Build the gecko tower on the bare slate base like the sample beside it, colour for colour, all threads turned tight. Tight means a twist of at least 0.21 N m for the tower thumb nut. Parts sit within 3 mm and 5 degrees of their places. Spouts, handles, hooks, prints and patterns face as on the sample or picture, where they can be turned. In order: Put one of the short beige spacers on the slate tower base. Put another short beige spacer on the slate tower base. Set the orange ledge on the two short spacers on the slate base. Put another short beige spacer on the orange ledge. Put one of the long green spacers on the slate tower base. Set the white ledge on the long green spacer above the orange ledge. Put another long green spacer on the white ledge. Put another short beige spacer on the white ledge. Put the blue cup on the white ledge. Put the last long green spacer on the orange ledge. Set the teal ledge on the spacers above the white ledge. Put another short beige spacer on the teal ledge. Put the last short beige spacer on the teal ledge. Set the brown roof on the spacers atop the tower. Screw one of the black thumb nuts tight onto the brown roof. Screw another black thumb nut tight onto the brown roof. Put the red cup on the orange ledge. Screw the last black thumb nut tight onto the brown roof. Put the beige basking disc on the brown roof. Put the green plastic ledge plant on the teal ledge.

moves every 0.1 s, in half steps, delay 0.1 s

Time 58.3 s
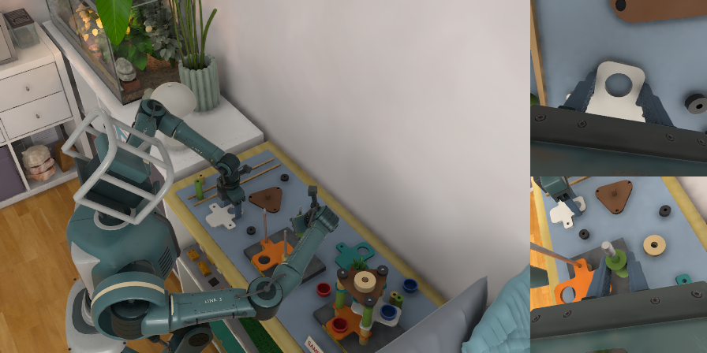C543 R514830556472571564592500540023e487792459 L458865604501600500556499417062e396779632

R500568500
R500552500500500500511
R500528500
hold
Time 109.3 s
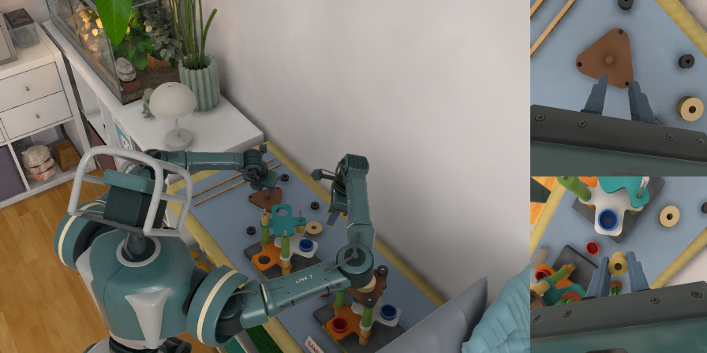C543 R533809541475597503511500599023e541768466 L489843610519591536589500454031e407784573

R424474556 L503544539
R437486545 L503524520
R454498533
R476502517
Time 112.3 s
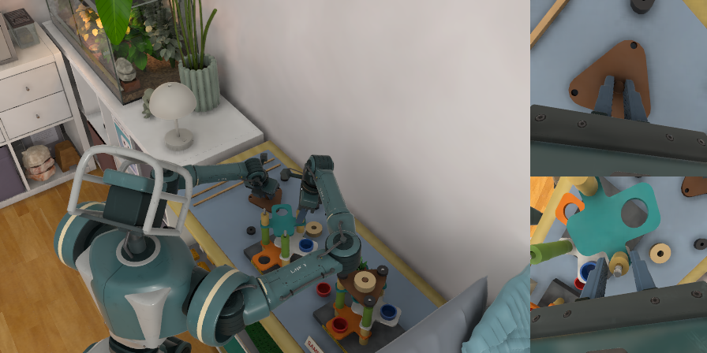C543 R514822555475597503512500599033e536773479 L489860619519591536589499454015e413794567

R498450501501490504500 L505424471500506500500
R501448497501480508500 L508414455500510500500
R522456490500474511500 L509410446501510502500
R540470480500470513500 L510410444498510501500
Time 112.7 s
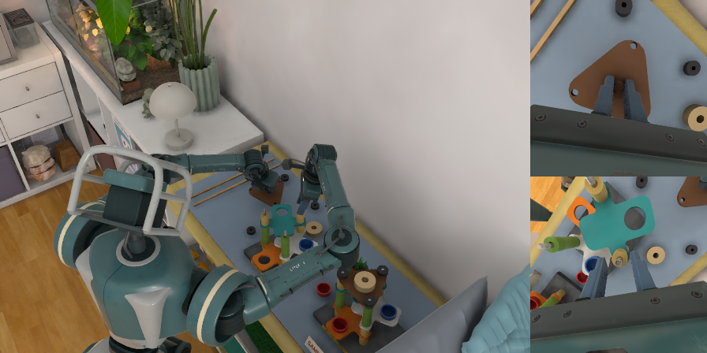C543 R515811555471596501502500600033e536770480 L490844612521591536586500449015e408786572

R555486474498468513500 L511410441498510501500
R558502473498468513500 L511410441500510500500
R553522475496468512500 L512412438500510500500e501446497
R543540478496468512500 L512416437500510500500
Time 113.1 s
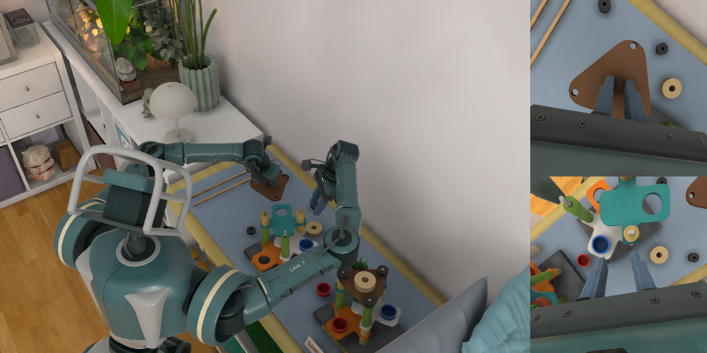C543 R526810549462592492479500598033e535770480 L493825599524591534582500443015e405776573

R527556486496468512500 L512420432500510500500
R514564493495468510500 L513426428498510501500
R505562496495470510500 L516434418498510501500
R501550497496476508500 L516446412500510500500
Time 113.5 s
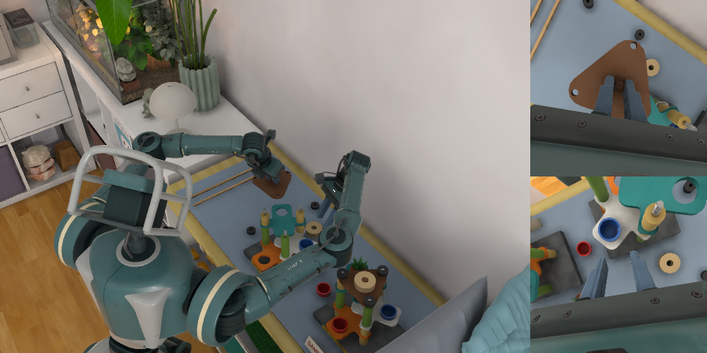C543 R531821547458588479456500590033e532776486 L495808584526591532578500437015e406766572

R499528498499486503500 L517460405500510500500
R500510500 L516476401500510500500
R502500499500500500500 L517492397500510500500
L518502400500510500500
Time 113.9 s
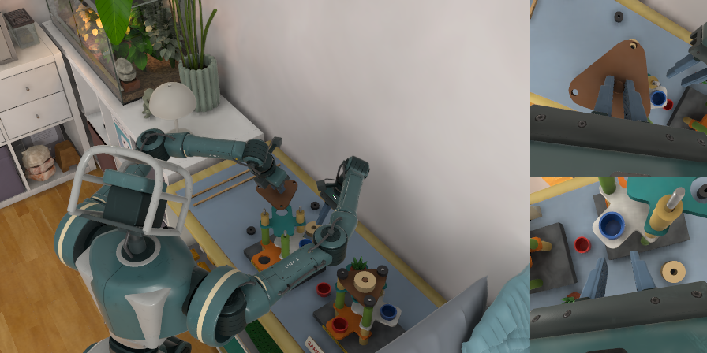C543 R531827547457587474448500586033e530780490 L499801563528591530573500431015e411760567

R500500500 L514512419498508501500
L510518444498506501500
L505514473
L501506491
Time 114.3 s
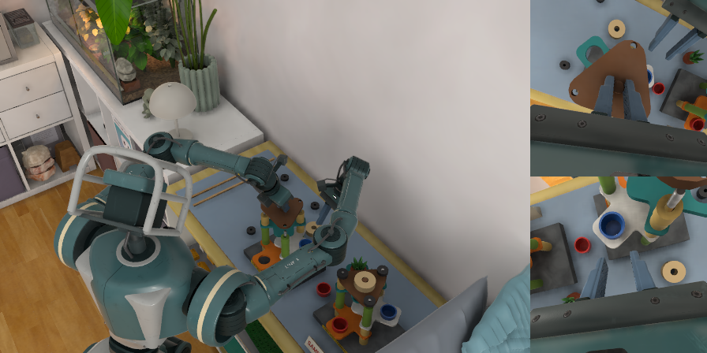C543 R531827547457586474449500586033e530780490 L502804548530591528569500427015e417759563

hold
hold
L501504502
L501508502
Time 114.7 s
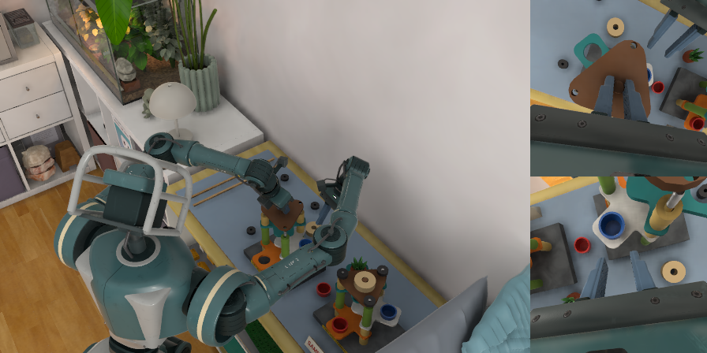C543 R531827547457587474449500586033e530780490 L502804548530591528569500428015e418760563

L501512502
L500512500
L500512500
L500510500
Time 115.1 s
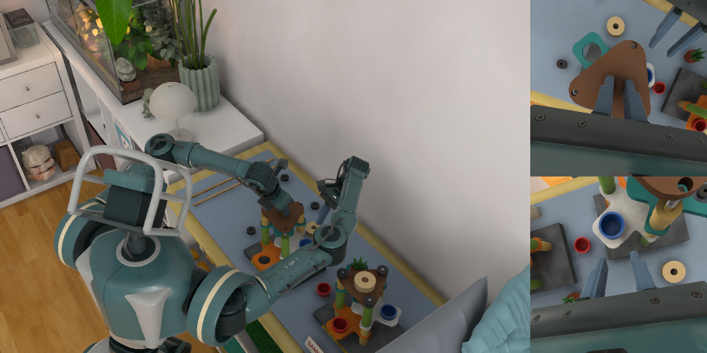C543 R531827547457587474449500586033e530780490 L502807548530591528569500428015e418761563

L500506500
hold
hold
L500512500
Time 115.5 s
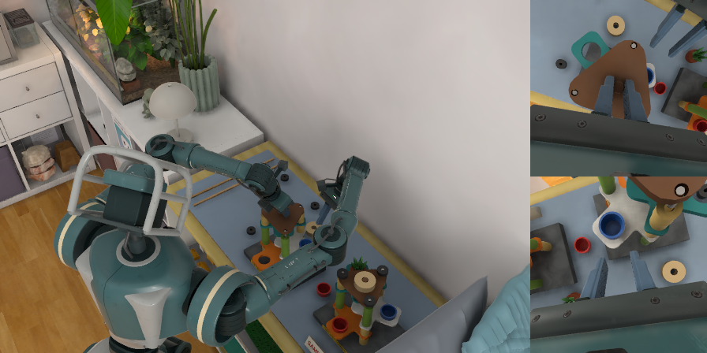C543 R531827547457587474449500586033e530780490 L502808548530591528569500428015e418762563

L500522500
L500522500
L500516500500500500510
L500510500
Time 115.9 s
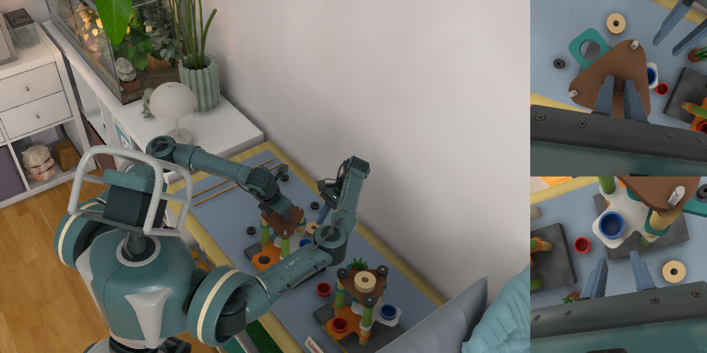C543 R531827547457587474449500586033e530780490 L502812548530591528569500428015e418763564

hold
hold
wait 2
L494484502500498500500
L488468502498494501500
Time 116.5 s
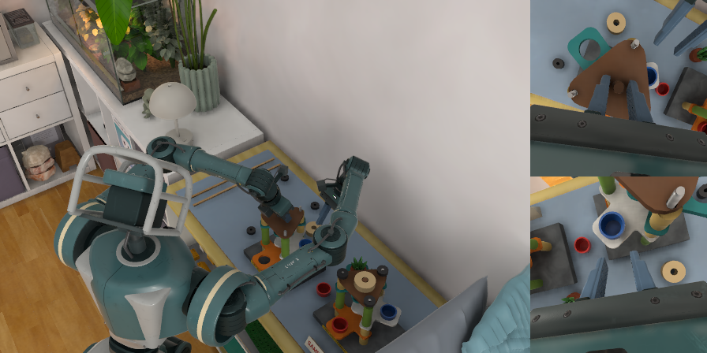C543 R531827547457587474449500586033e530780490 L502812548530591528569500428025e418764564

L468466507497482503500
L451476511496472506500
L439486513494466506500
L435492514491464505500
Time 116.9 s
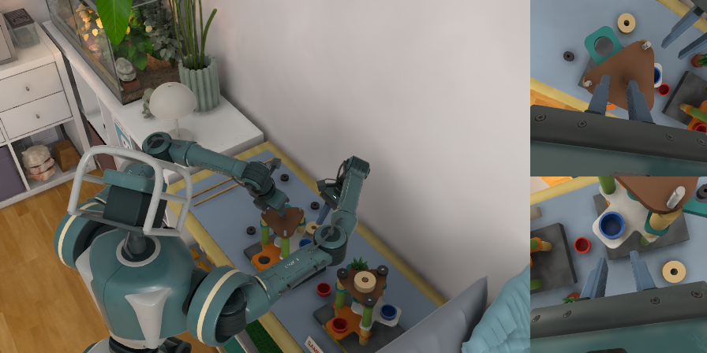C543 R531827547457586474449500586033e530780490 L496806549524592530577500436025e415760565

L433496515489464506500
R498496501 L433498515489464506500
R493478505502494495500 L433498513491464505500
R486458509507486489512 L431496514491464505500
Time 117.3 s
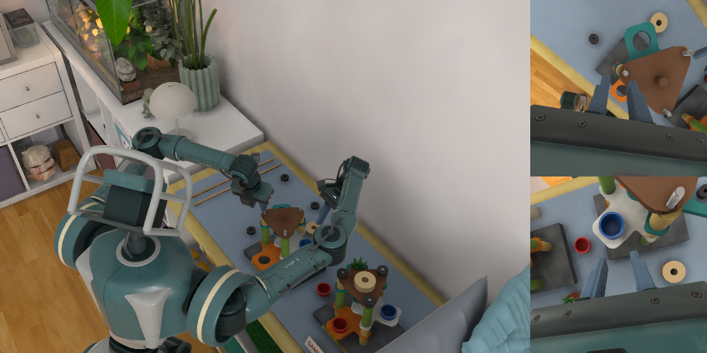C543 R531826547457586474449500586033e530780490 L481805552513595528591499459025e407759570

R479438514511480483500e502452495 L431496514491464503500e453490518
R474428516513476483500e498436494 L433498515488464502500e450494520
R470426517515474482500e493438498 L433498515488464502500e450502520
R465430521516476484500 L433498515490464501500
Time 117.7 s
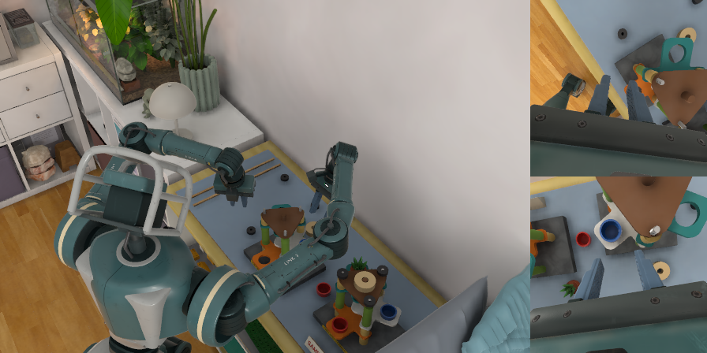C543 R527814549470592476438500578045e530770489 L467805555505597523599499485025e397758574

R456436526516476484500 L434498512490464501500
R447440531516474484500e476448510 L434498512490464501500
R437452537518472485500e473450514 L433498515489462500500
R432466541519474487500e474464516 L433498515489462500500
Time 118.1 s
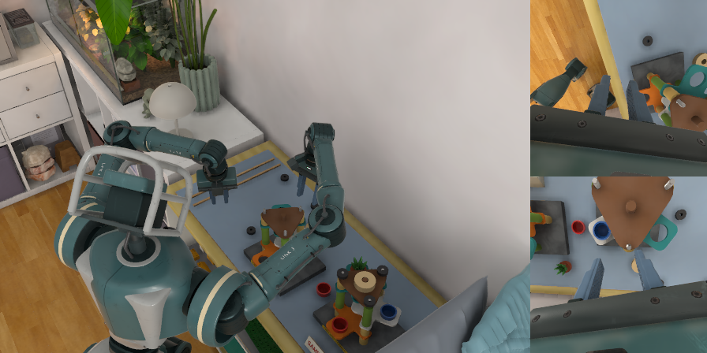C543 R518800554486597483424500565045e526759490 L452804558499599516599499512025e385759578

R428482542519474487500 L435498514489464500500
R425494545519474489500 L434498512490464497500
R423512546516482492500 L433498513490464497500
R422530544511490494500 L435498514490466497500
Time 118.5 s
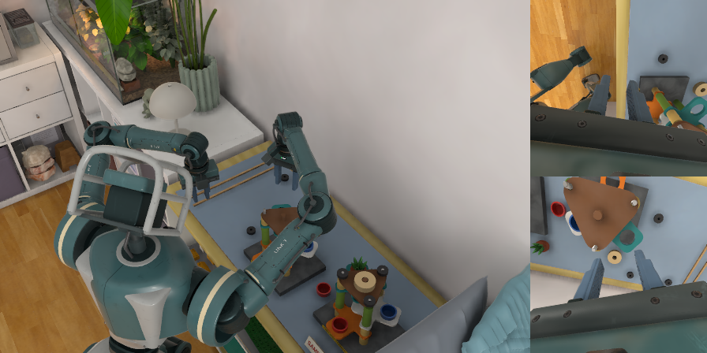C543 R503796563498600495413500549045e521754494 L438804560498600508592499539025e369761580

R429554540 L441500512492468496500
R438572534502498499500 L449500512494472496500
R452586527 L470498506495482498500
R461592522
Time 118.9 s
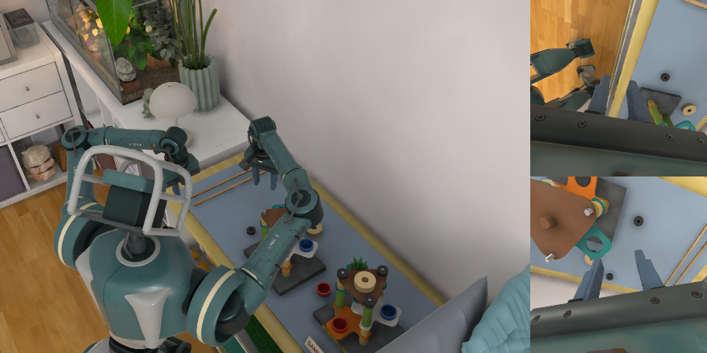C543 R487806572501600500410501544045e513758502 L425804563500600502580499560025e354764578

R472596516
R475600513
R479600512
R481600511
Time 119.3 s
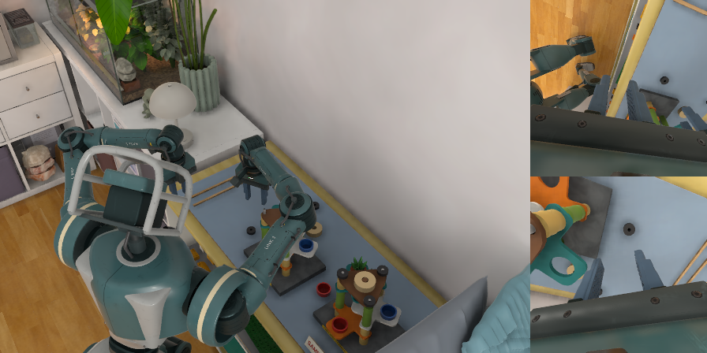C543 R481827576501600500410501544045e510768507 L424804563500600500578499562025e352764578

R482600510
R482596510
R486580507
R491560505
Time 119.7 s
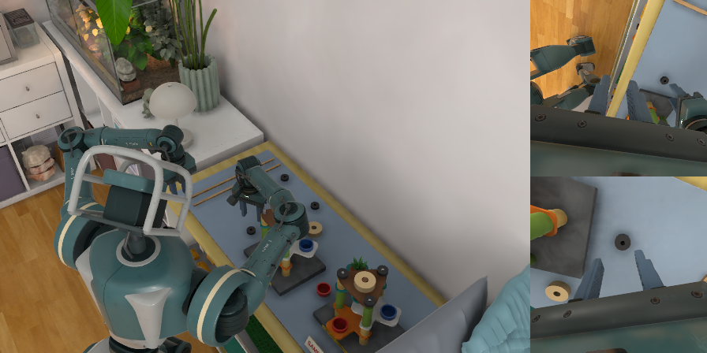C543 R476848578501600500410501544045e506780511 L424804563500600500579499562025e352764578

R497532503
hold
R500500500
hold
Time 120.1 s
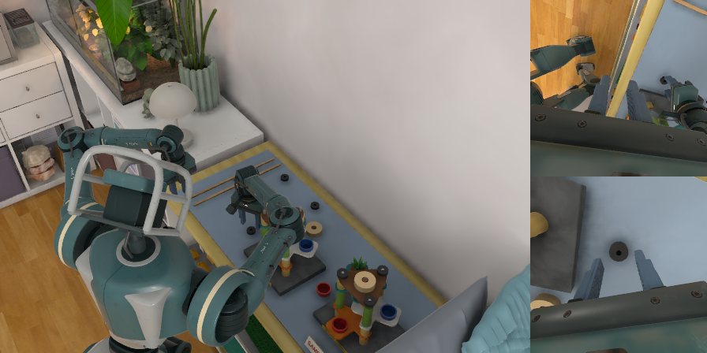C543 R475856579501600500410501544045e503784512 L424804563500600500579499562025e352764578

R500502500500502500500
R500512500500514500500
R499526498500526500500
R499536498500520500500
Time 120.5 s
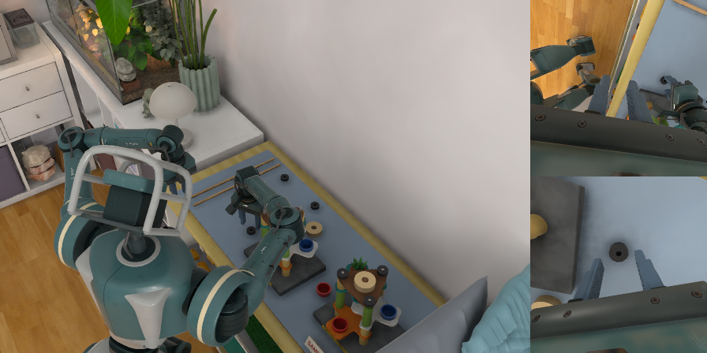C543 R475857579501600500412501548045e503785512 L424804563500600500579499562025e352764578

R500536500500508500495
R500524500
R498508501500500500495
hold
